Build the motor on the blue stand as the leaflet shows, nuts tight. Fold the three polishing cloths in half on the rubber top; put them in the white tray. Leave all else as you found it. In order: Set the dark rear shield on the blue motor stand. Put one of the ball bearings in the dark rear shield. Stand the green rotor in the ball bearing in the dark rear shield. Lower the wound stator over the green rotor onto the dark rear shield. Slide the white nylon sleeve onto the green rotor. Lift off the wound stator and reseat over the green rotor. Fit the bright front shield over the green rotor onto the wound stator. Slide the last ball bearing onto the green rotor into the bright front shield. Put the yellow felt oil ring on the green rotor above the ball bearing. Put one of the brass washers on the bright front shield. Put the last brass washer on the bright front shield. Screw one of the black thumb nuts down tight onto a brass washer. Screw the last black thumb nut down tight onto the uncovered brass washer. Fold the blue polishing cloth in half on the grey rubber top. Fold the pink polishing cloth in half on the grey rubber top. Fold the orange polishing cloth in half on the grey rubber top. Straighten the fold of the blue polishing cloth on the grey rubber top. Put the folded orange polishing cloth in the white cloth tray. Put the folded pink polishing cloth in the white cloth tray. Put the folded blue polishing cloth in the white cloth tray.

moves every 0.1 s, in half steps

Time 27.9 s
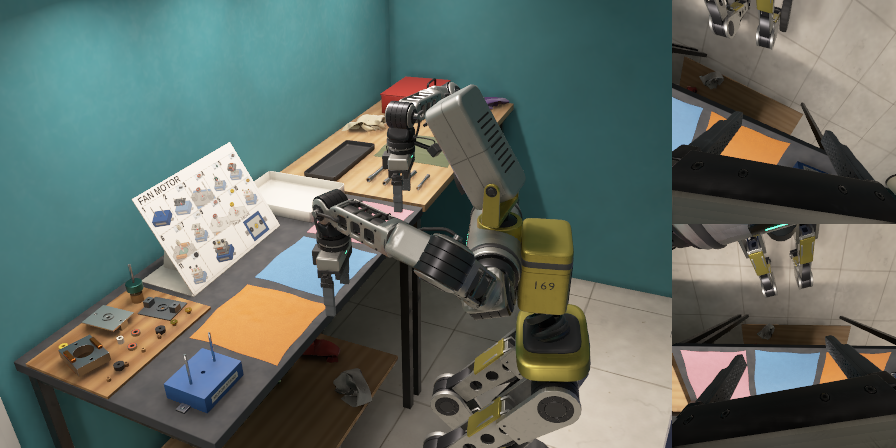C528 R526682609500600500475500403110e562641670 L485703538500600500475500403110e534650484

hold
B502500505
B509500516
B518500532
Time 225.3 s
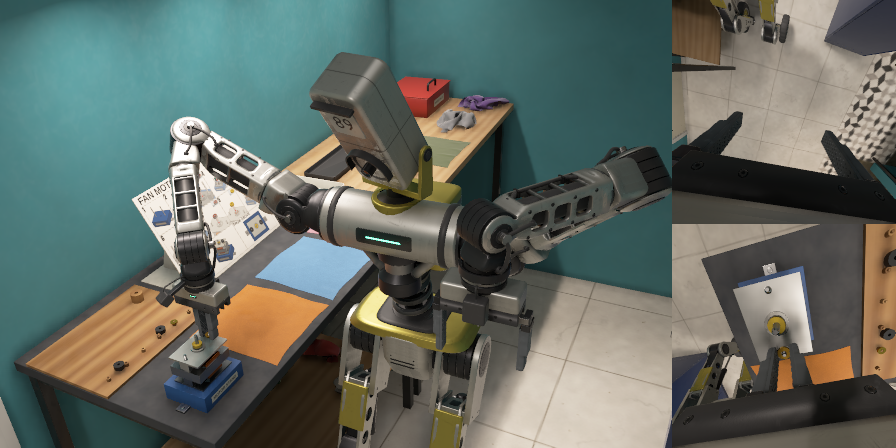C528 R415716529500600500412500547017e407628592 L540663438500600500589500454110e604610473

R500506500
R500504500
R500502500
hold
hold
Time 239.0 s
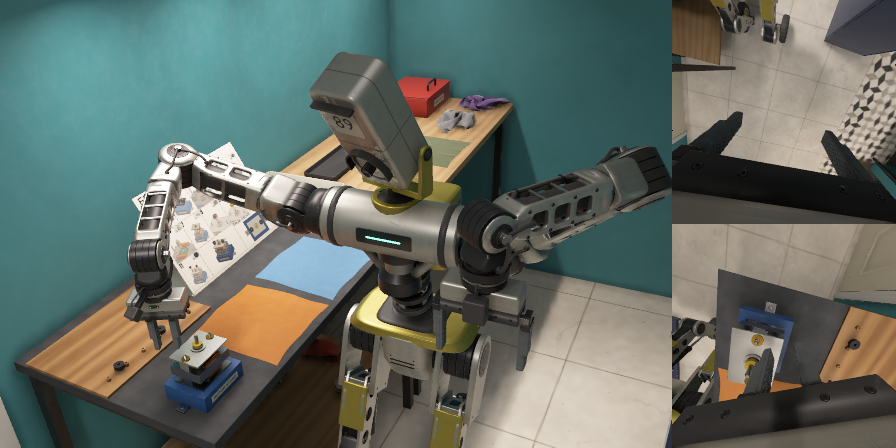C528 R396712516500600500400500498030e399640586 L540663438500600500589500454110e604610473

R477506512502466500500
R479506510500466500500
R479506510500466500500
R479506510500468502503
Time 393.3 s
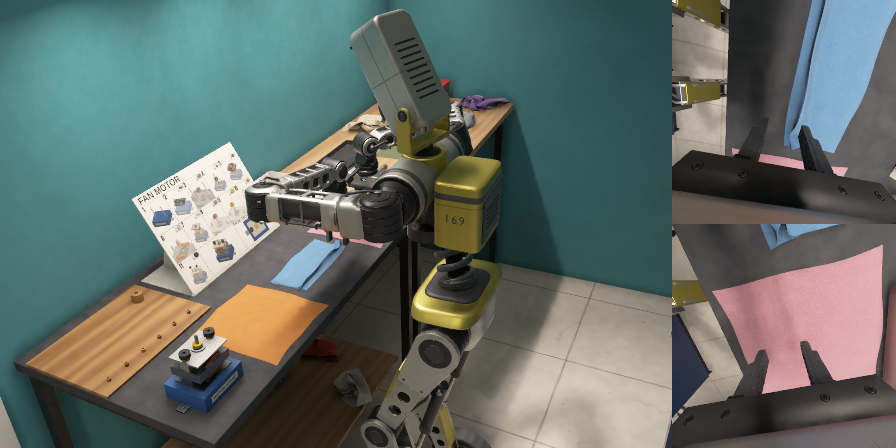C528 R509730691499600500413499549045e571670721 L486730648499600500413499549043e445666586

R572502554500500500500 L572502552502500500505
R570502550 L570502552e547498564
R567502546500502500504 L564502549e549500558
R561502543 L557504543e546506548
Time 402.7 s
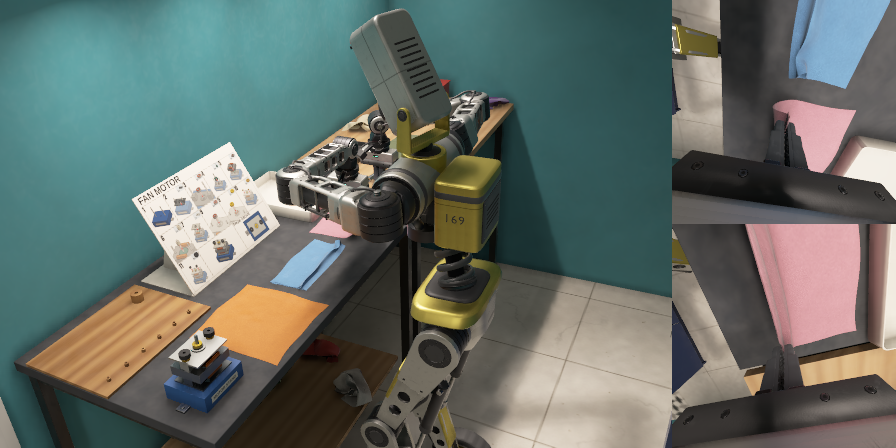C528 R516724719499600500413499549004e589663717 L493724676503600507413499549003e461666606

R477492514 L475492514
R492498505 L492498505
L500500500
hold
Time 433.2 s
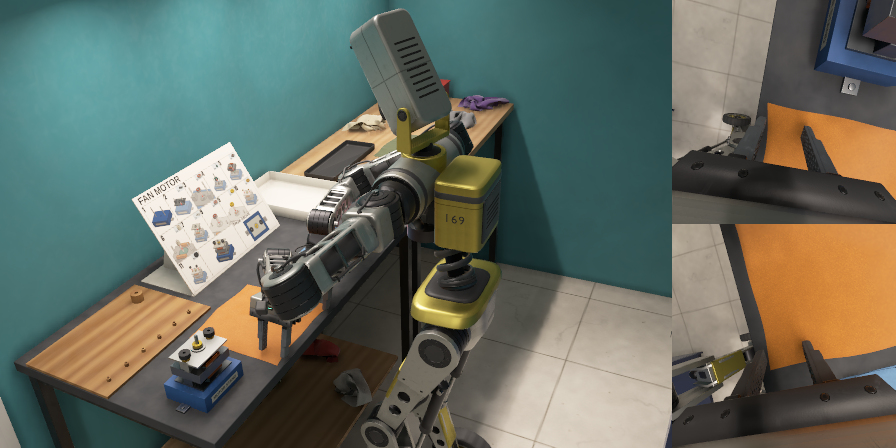C528 R468741587486597478413499549050e499695667 L445741543486597479413499550050e467664489

R500504500 L500504500
R500508500 L500508500
R500508500 L500508500
R500506500 L500504500
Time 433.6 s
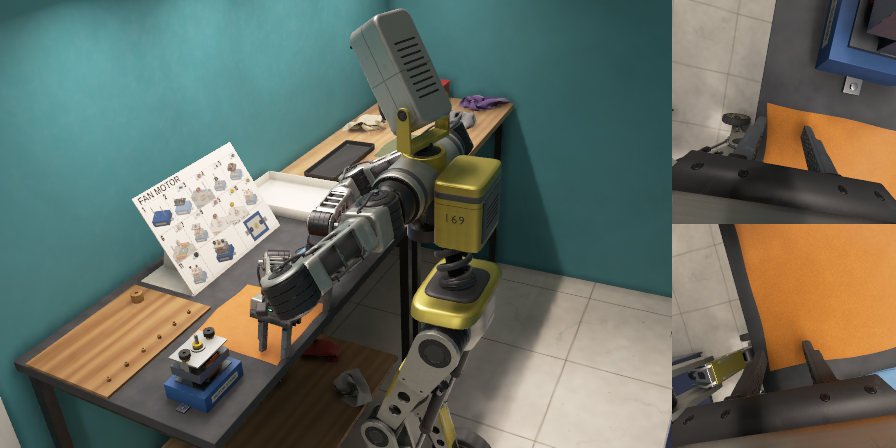C528 R468742587486597478413499549050e499695667 L445742543486597479413499550049e467664489

L500504500
R498504502500500500490 L498504500498500500495
R496504502500500500490 L498504502
R494504503500500500490 L496504502500498500493
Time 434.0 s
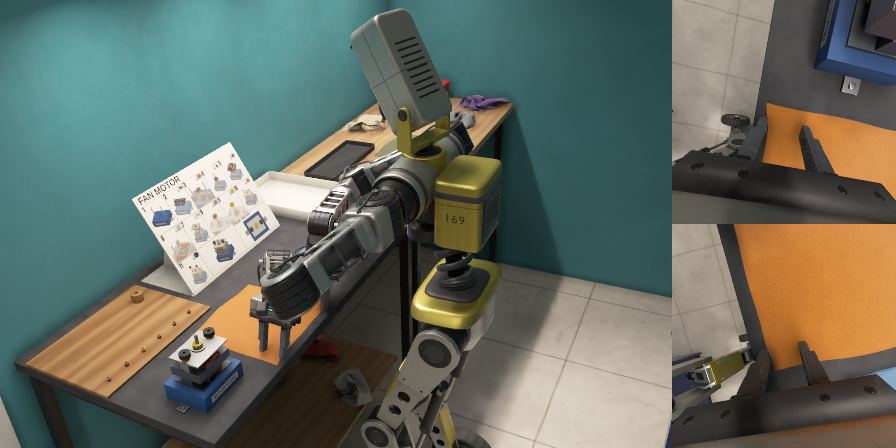C528 R468742587486597478413498549040e499695667 L445742544486596478413499550044e466664490

R496504504500500498497 L494504502
R494504503500500498490 L494504502500500498492
R494504503 L492504503
R494504503500500500494 L494504503500500500495
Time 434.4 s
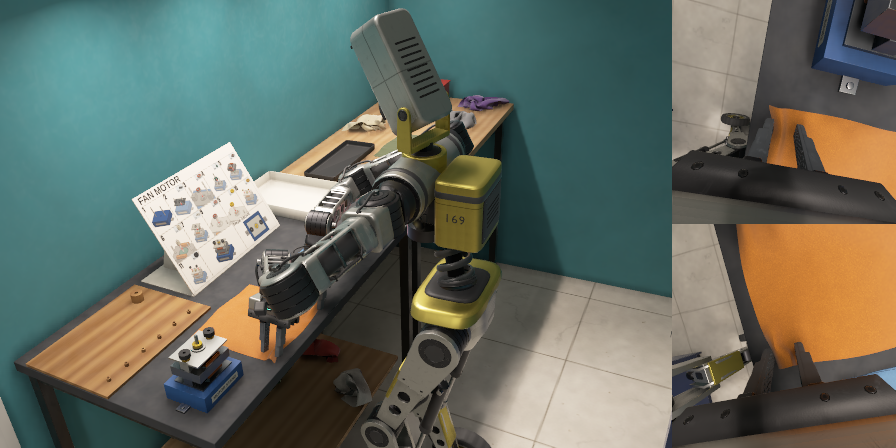C528 R467742588486597478413499549030e499695667 L444742544486597478413499549029e466664490

R492504505 L492504505500500500500
R492504503500500500495 L492504505500500500494
R490504505 L490504505
R492504505500502500494 L490504503500500500495
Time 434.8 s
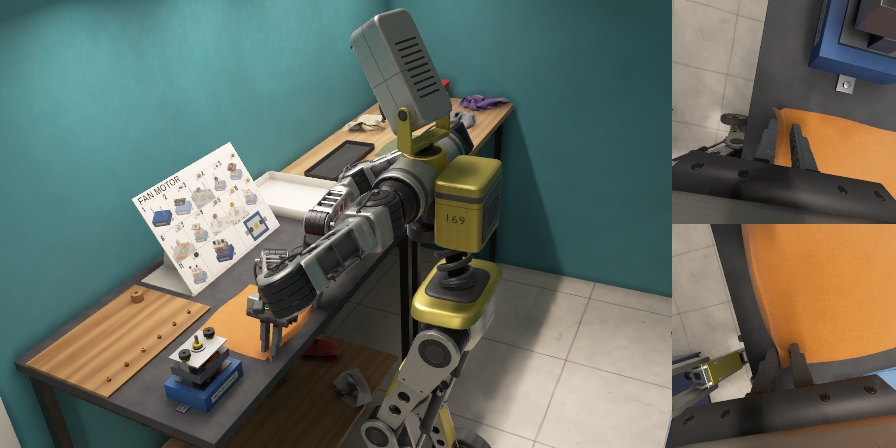C528 R466742588486597478413498549018e499694668 L443742545486597478413499549018e464664491

R490504505 L490504505
R492504505500500500494 L490504503500500500494
R487504507500500500494 L488502505502500500494
R489504507 L485502507
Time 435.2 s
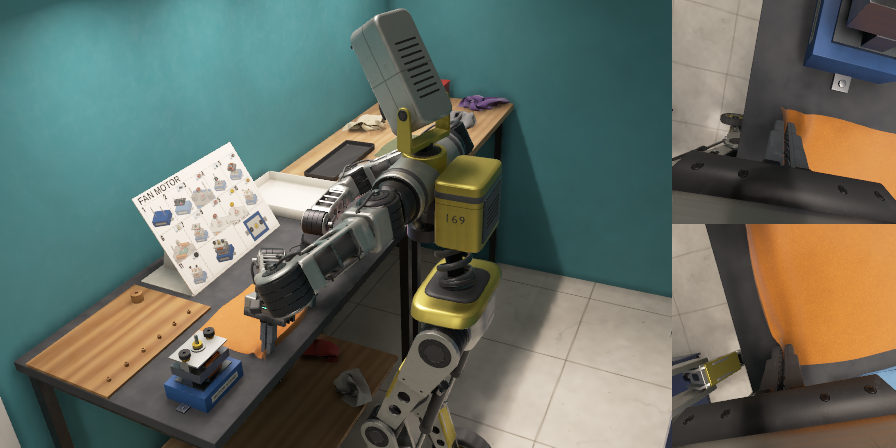C528 R464742589486596478413499549004e499694668 L441742546487597478413499549003e463664492

R491504507
R494504505502500500495 L494502502500500502495
R496504504
hold
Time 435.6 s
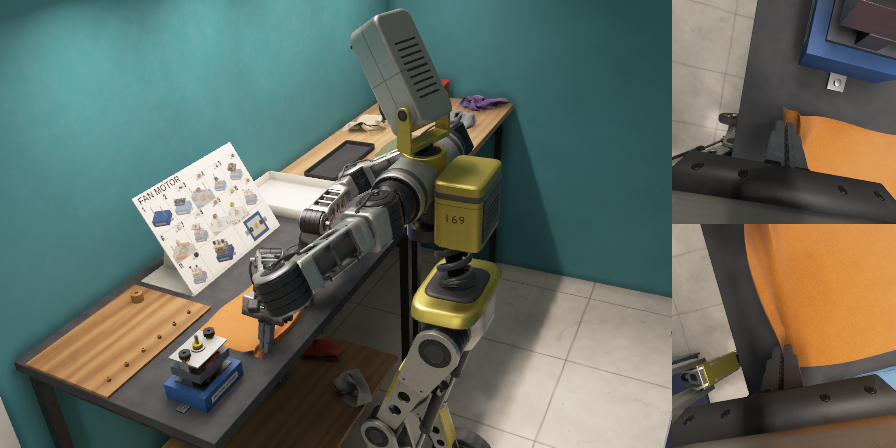C528 R463742590486597478413498549003e499694668 L440742546486597478413499549002e463664492

hold
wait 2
R500494502 L498494500
R498484502 L498484502
R496478502 L496476502
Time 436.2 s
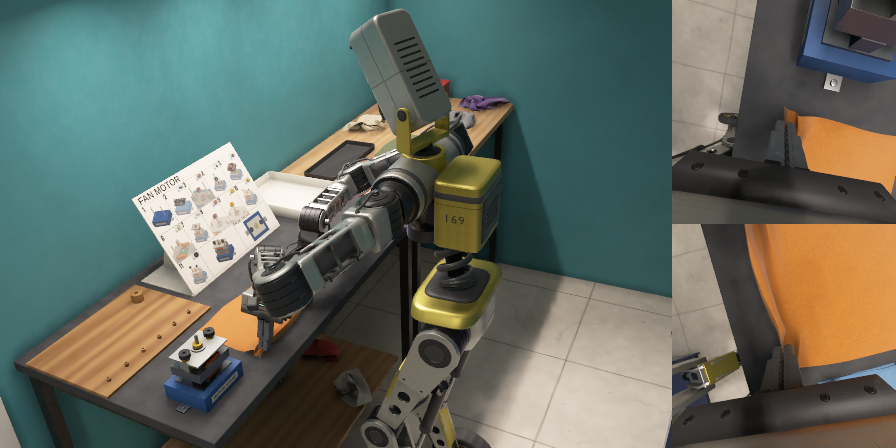C528 R463740590486597478413498549003e498693669 L440740547486597478413498549002e463664492

R496474504 L494472503
R492470505 L490472505
R487468507 L487470507
R481466510 L483466511
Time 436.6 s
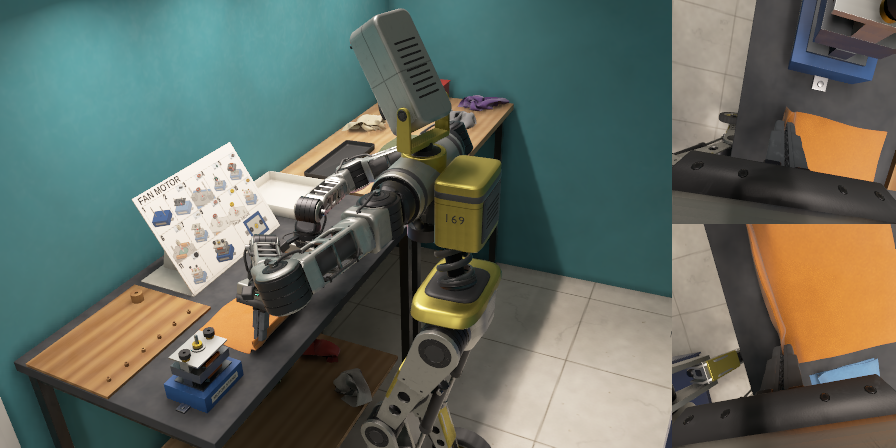C528 R461734591486597478413498549003e497690669 L438733548486597478413498549002e463663492

R477464512 L477466514
R471466516498500498500 L470468518
R464468519 L464468519
R460472523e496486504 L460470523498500498500e474486524
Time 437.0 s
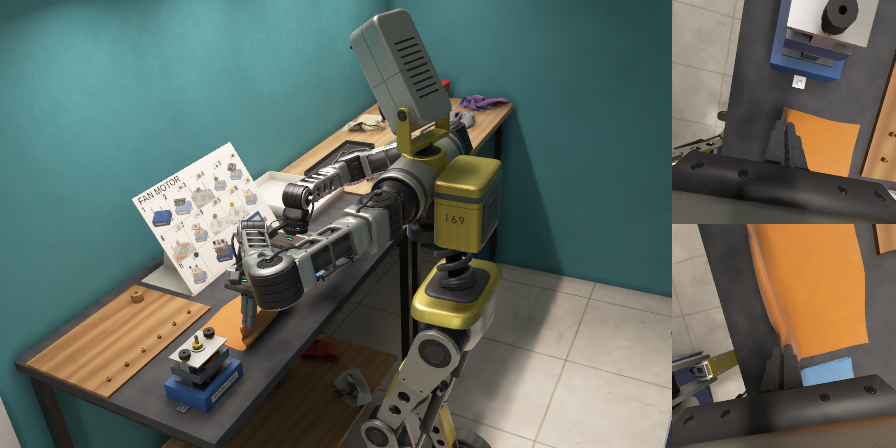C528 R454726595487597477413499549003e495685670 L431726552486597478413499549002e460662495

R456474526e494480503 L456474524
R454480528e494478503 L454480528
R452486528e494482500 L452486528
R450492528e494488496 L450492528
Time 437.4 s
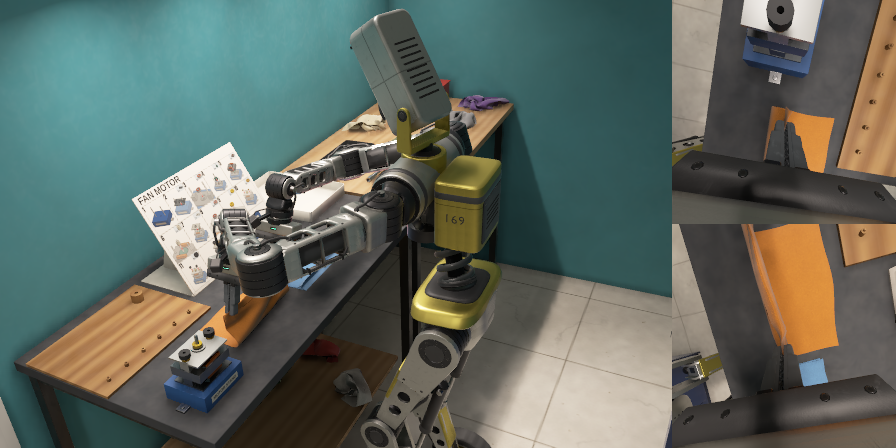C528 R443722601487597477413500549003e494681670 L420722558487597477413500549002e453660502

R454496526 L454498526
R471500516 L470500518
R490500505
hold
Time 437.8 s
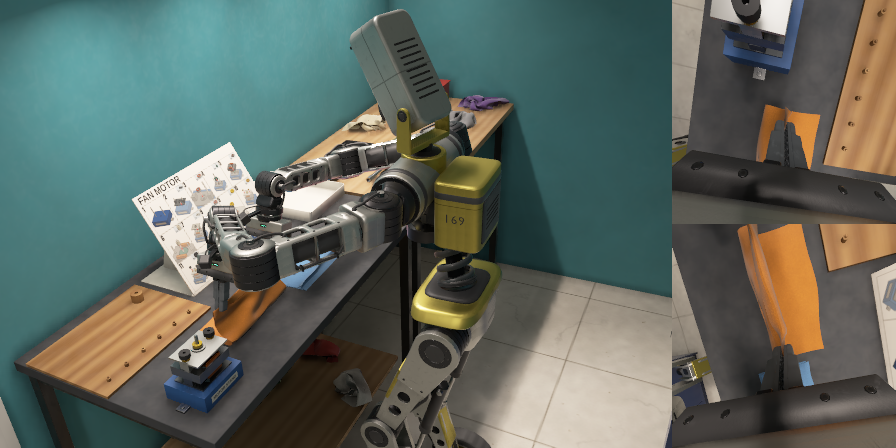C528 R438722604487597477413500549003e493680669 L415722561487597477413500549002e449659507

hold
hold
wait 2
R498506504 L494504503
R494512505 L487510507
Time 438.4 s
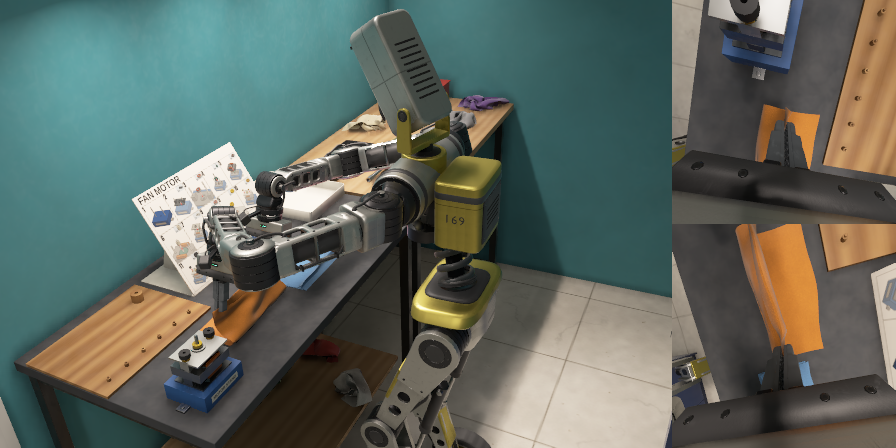C528 R438723604487597477413499549003e493680670 L414723561487597477413500549002e449660507

R487520507 L481516512
R485524509 L475520516
R485526509 L472520518
R487528507 L473522516
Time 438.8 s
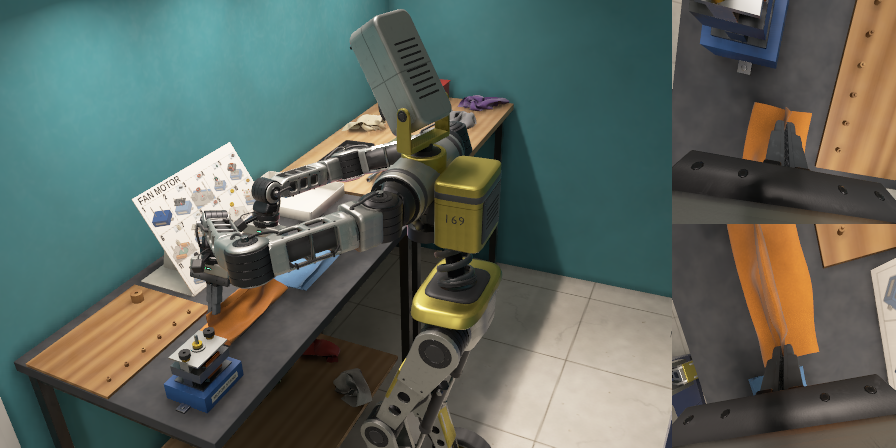C528 R435728606487597478413500549003e494682669 L409727565487597477413500549002e446661512

R489530507 L475526514
R492530505 L479528512
R494528503 L483530509
R496526504 L489530507
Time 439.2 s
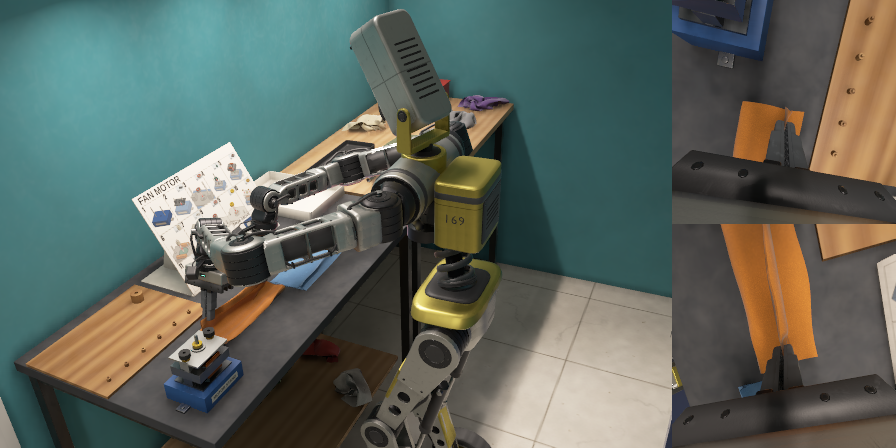C528 R433734607487597477413500549003e494684668 L405733567487597477413500549002e443663516

R496524502 L494530503
R498522502500500498500 L496526502
R498518502 L496520502
R498514502 L498516502e495498510
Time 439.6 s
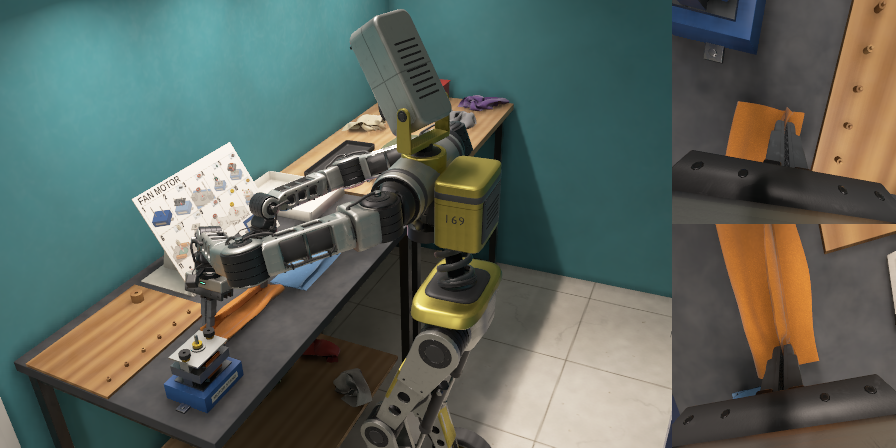C528 R433739608488597477413500549003e495686667 L404739568487597477413500549002e443665518

R498510502 L500512500
L498506500
R500504500 L500504498500500498500
L500502500
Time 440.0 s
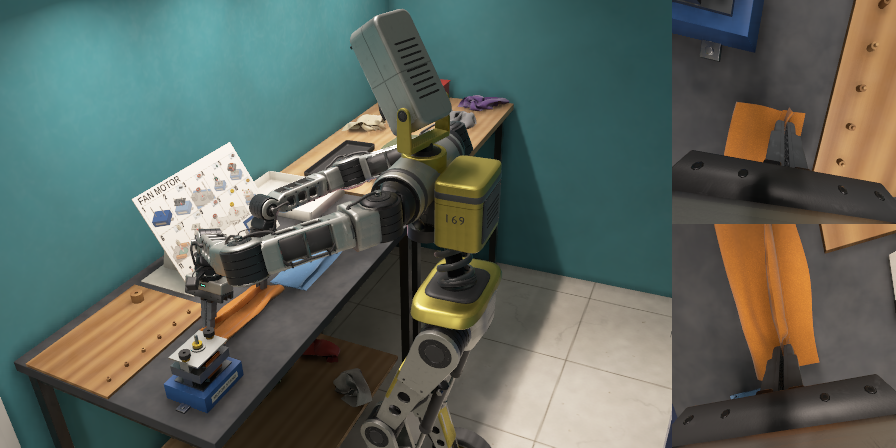C528 R432739607487597477413500549003e495686666 L404740568487597478413500549002e442665519

hold
hold
hold
hold
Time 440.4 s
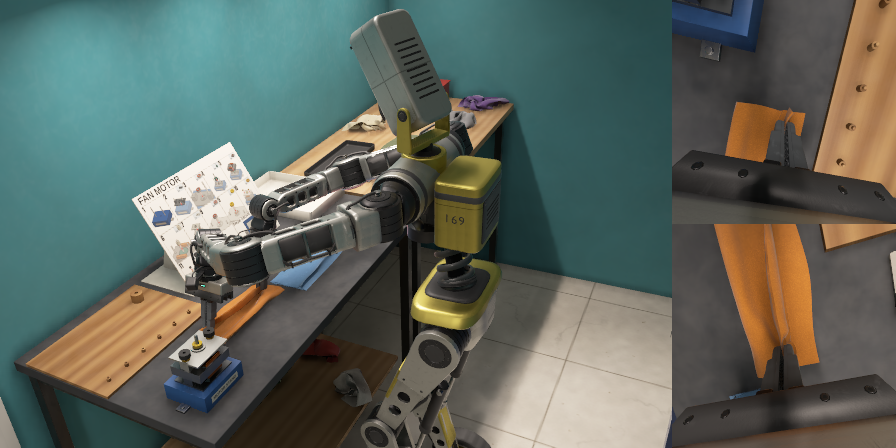C528 R432740608488597477413500549003e495686666 L404740568487597478413500549002e442665519

R492500505 L494500503
R483498511 L490498505
R481498512 L487498507
R481498510500500502513 L487498507500500500514
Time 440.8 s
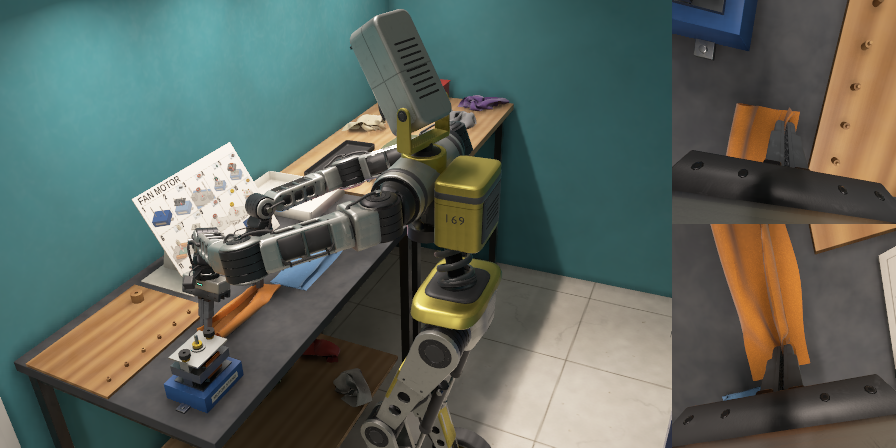C528 R429740610488597477413500549003e494686665 L402739569488597478413500549002e442665520

R487498507
hold
hold
hold
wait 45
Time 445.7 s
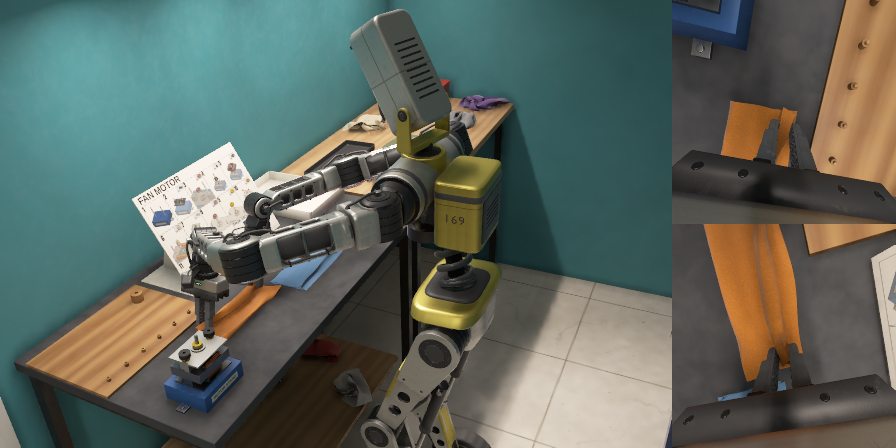C528 R428739610487597477413500549016e494685665 L401739569488597478413500549016e441665521

R500500500500500500510 L500500500500500500510
R498500500 L498500500
R496500502 L496500502
R492498505 L492498505
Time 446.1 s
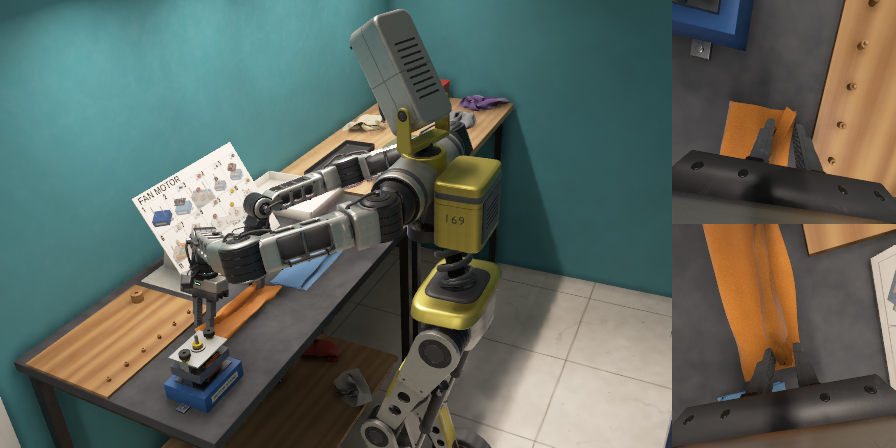C528 R428739610487597477413500549026e494685665 L401739569488597478413500549026e441665521

R485498509 L485496509
R481496510 L481496512
R479494512 L479494512
R477488512 L479488512
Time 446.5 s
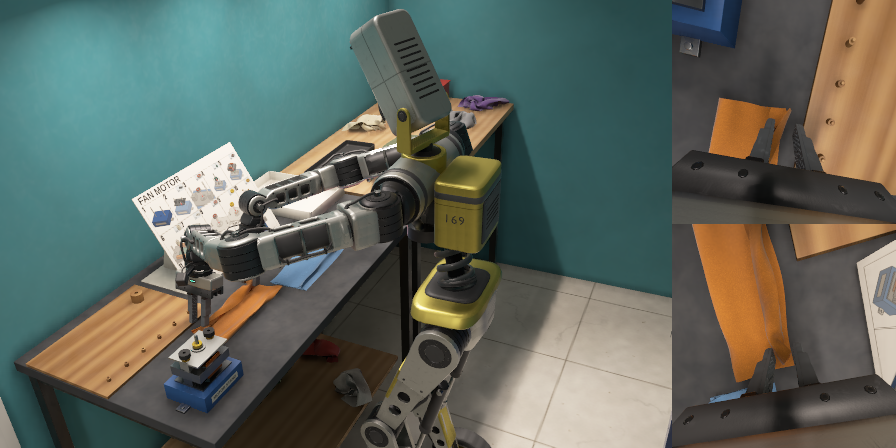C528 R424738613487597477413500549026e493683663 L397739572488597478413500549026e440665525

R479482510 L479482510
R487472507 L487472507
R500464500 L498464502
R517460491 L515460491
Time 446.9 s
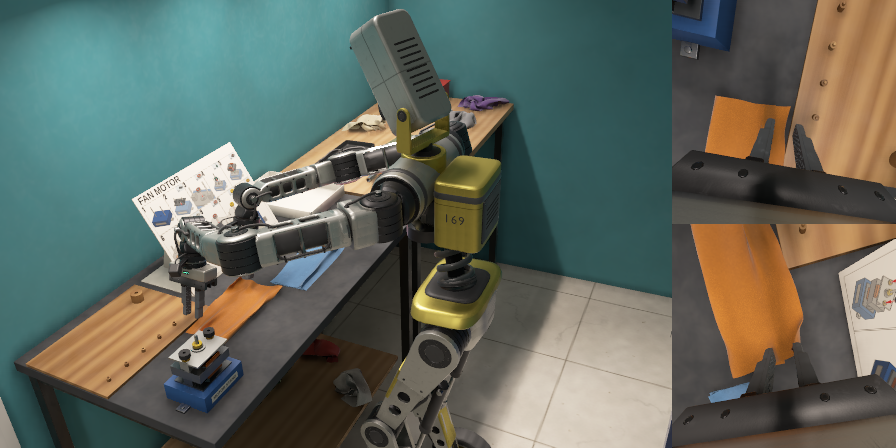C528 R421733614487597477413500549026e491680662 L394733573488597478413500549026e439663526

R529464484 L530464482
R538474481 L538474479
R538484479 L538484479
R529492484 L530492482
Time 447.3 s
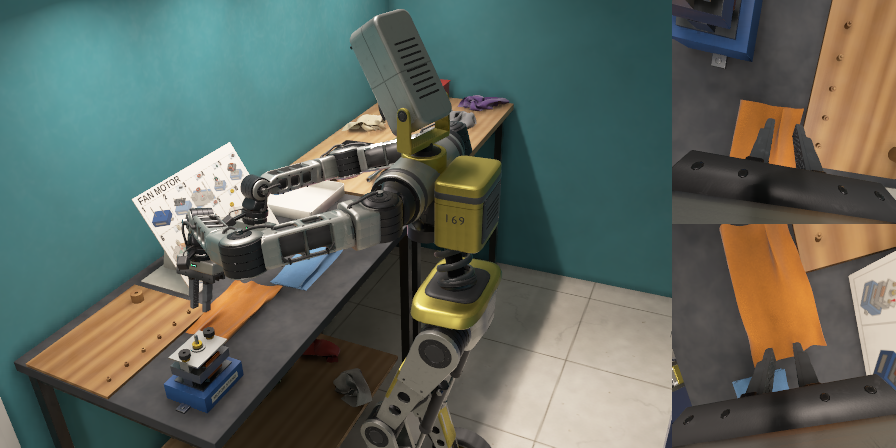C528 R429727610487596477413499549026e493679667 L402727569487597478413500549026e442661518

R519496488500500498500 L519496488
L510498495
R502500498
hold
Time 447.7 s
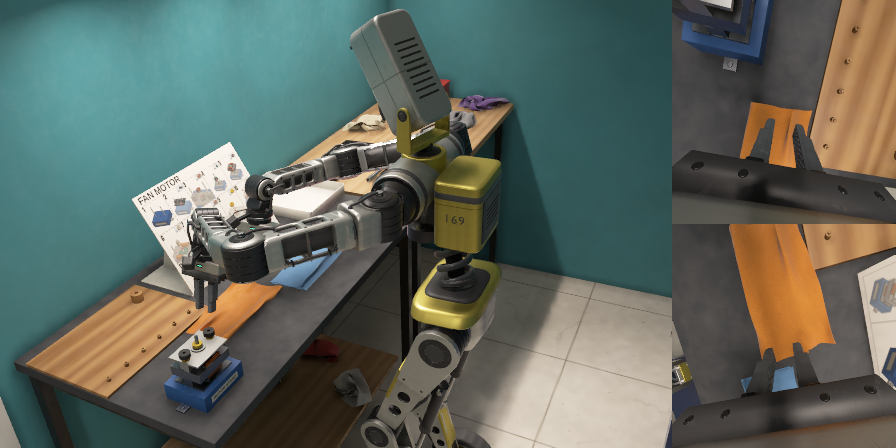C528 R431726609487597478413500549026e493679668 L404726567487597478413500549026e443661516

hold
R500508500 L502510498500500500497
R500520500500500500495 L504520496500500500495
R498532500 L509530493
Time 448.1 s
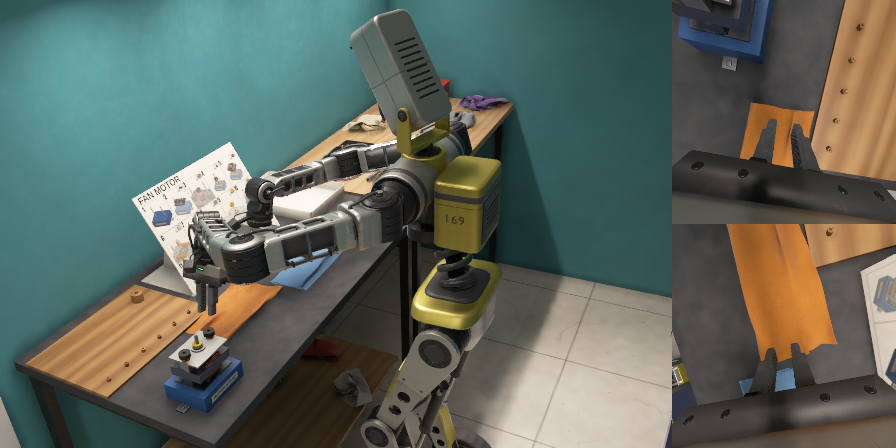C528 R431729609487597478413500549021e493680667 L405729567488597478413500549021e444662516

R498538498 L511536491e502502494
R498538498 L511538493e502504496
R498538500 L508536495500500500497
R498534500 L506534495
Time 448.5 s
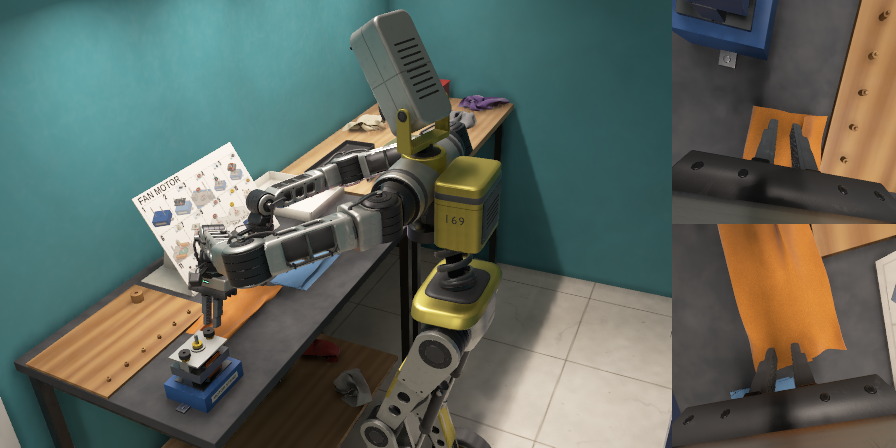C528 R431737608488597478413500549021e494684666 L407737565488597477413500549018e444663515

R498528500500500500497 L504530496
R500522500 L502524500
R500518500 L500518500
R500512500 L500512500
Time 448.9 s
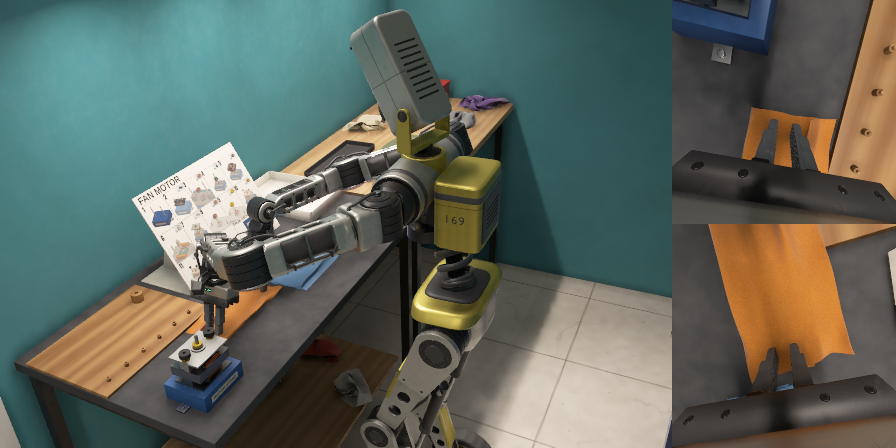C528 R430742608488597478413500549018e494686665 L408742565488597477413500549018e444665516

R500506500 L500508500
R500504500
hold
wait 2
R506504497 L504504498
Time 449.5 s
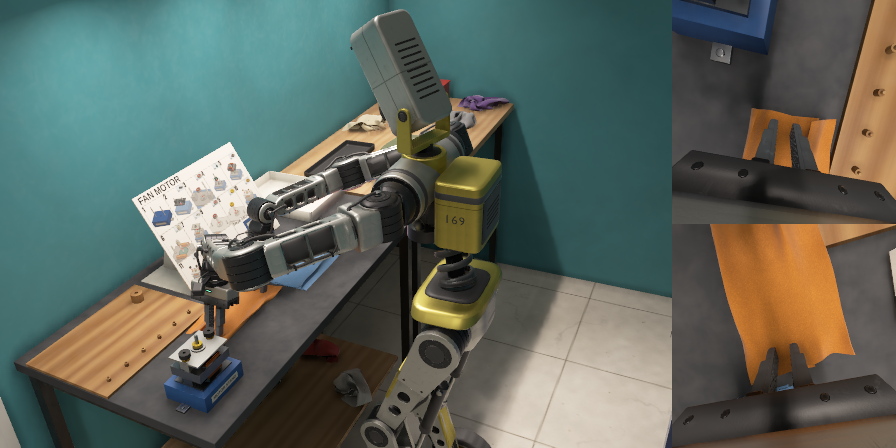C528 R430742608487597478413500549018e494686665 L408742565487597477413500549018e444666516

R512504495 L508504497
R517504493 L513502493
R519504493 L515502493
R517504493 L513504493
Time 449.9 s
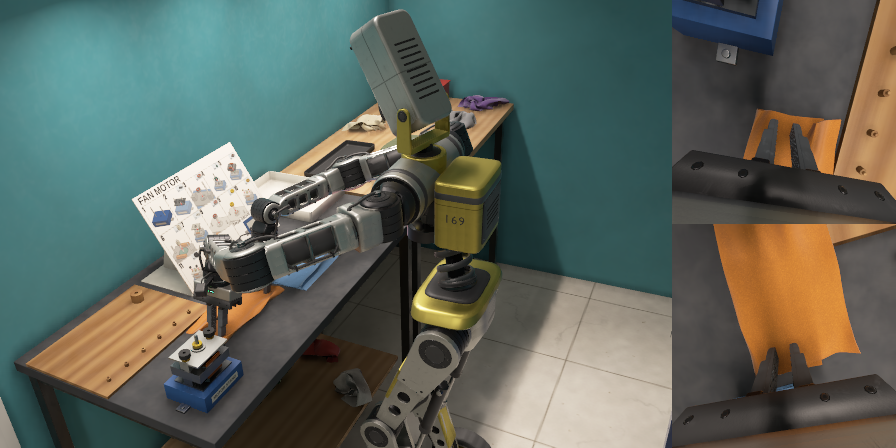C528 R433742607487597478413500549018e495687667 L410742564487597478413500549018e445666514

R517504493e508512505 L513502493
R517504493 L513502493
R517502493 L513502493
R517504493 L513502493
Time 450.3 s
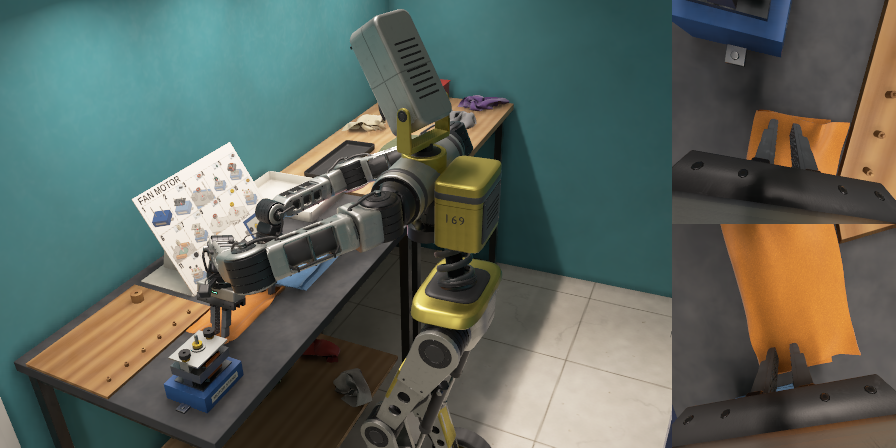C528 R436742606487597478413500549018e496689668 L412742563487597478413500549018e446665512

R517504493 L513502493
R519502491 L511502493
R517502493 L511502493
R517504493 L513502493
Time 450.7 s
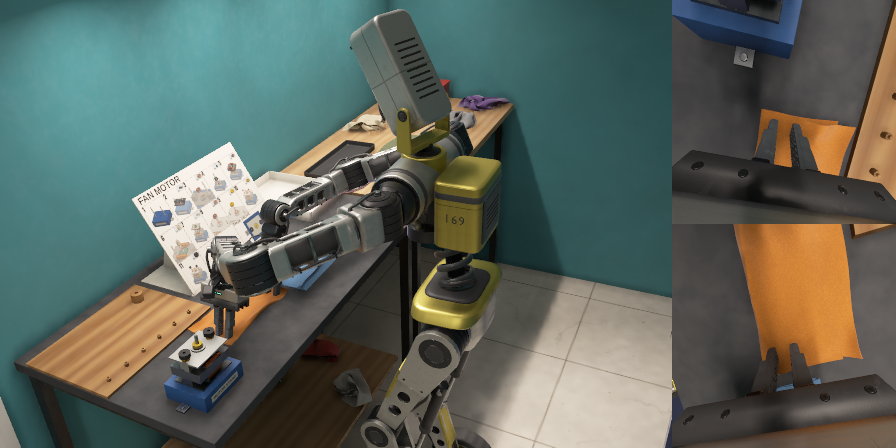C528 R440742604487597478413500549018e497689669 L414742562487597478413500549018e447665511

R517502493 L513502493
hold
hold
hold
hold
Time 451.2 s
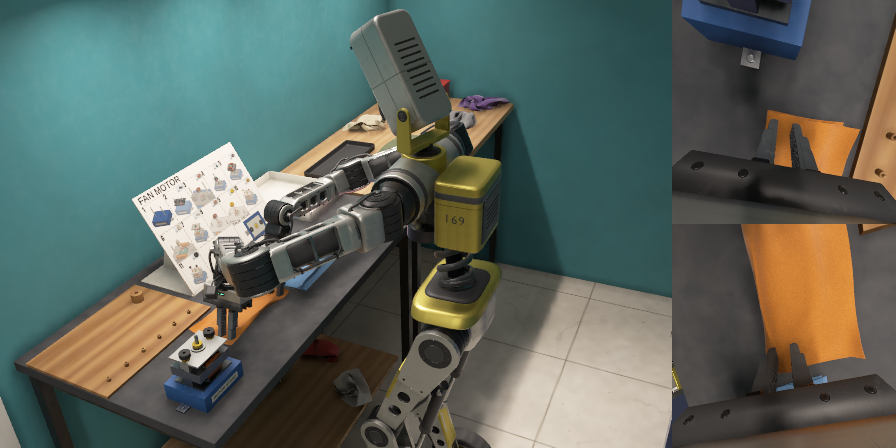C528 R442742603487597478413500549018e497690669 L416742561487597478413500549018e447665510

R502494500 L500494500
R500484500 L500484500
R490476503 L492476505
R479474508 L483474511
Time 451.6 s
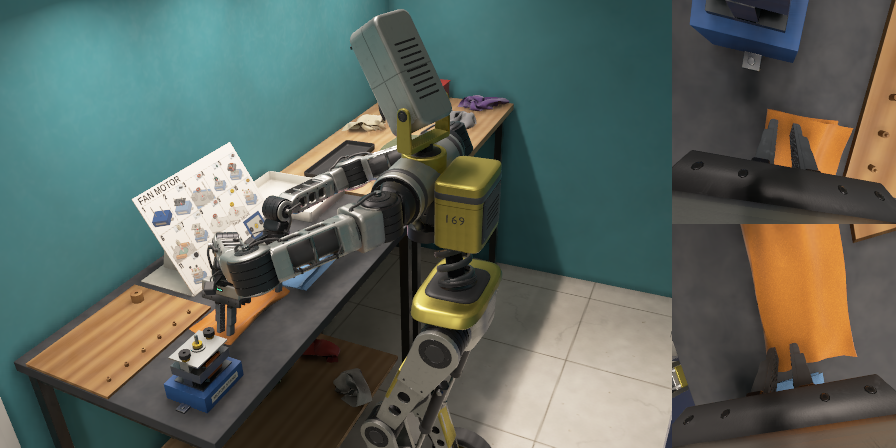C528 R440738604488597478413500549018e496688669 L415739561488597478413500549018e447665509

R467482513 L472482518
R461492517 L466492521
R460502519 L466502521
R464506517 L470506518
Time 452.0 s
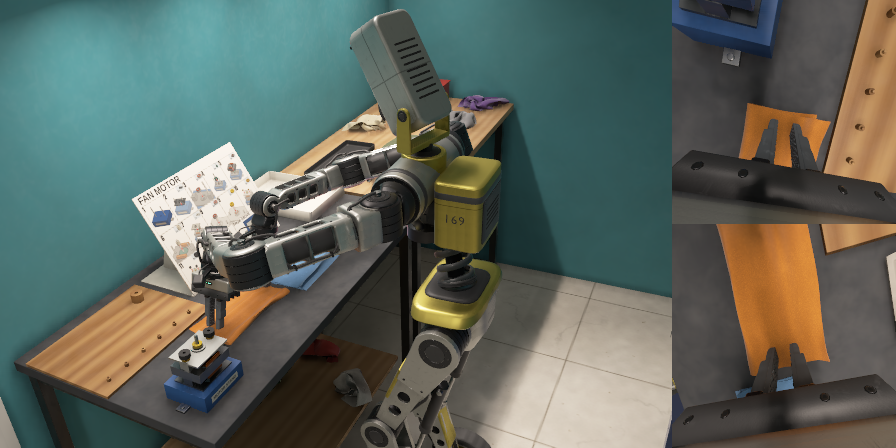C528 R432737608488597478413501549018e494685667 L408737566488597477413501549018e444664514

R475512510 L481514512
R486518505 L489520507
R494520502 L496520502
R498518502 L498516500
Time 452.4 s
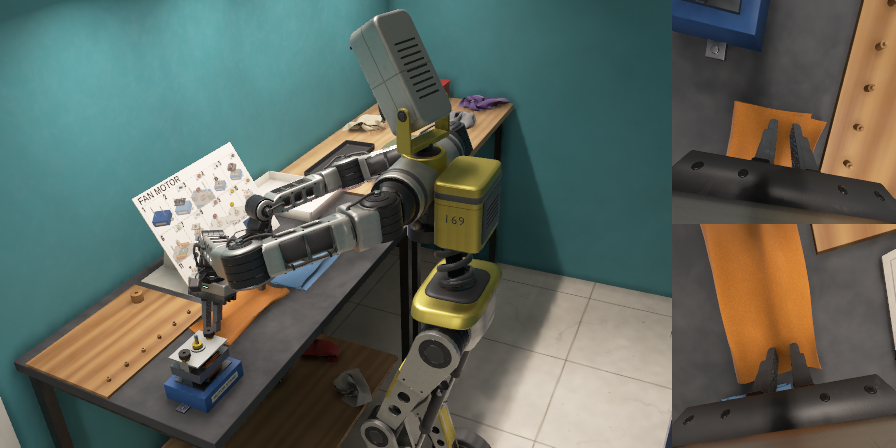C528 R429741609488597477413500549018e494686665 L406741567488597477413501549018e443666517

R500514502 L500512500
R500510500 L500508500
hold
hold
hold
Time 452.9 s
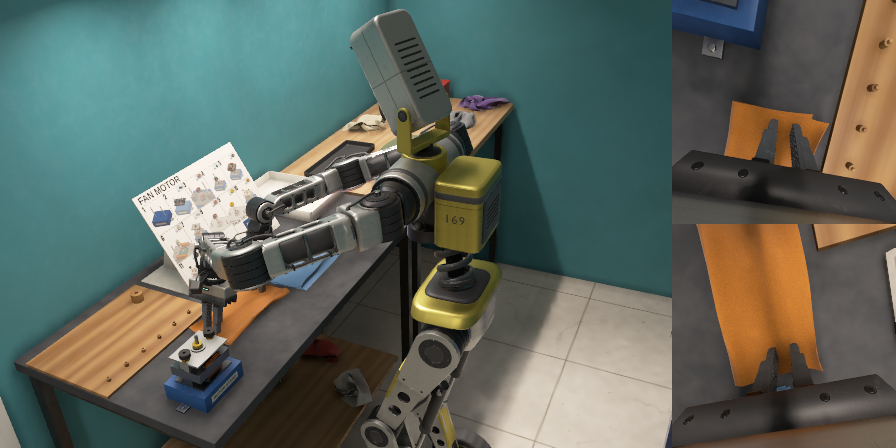C528 R429742609487597478413500549018e494687664 L406742567487597477413500549018e443667518

R504504498 L504502498
R506504497 L508502495e502492494
R506504495 L511502493
R509504493 L511504491
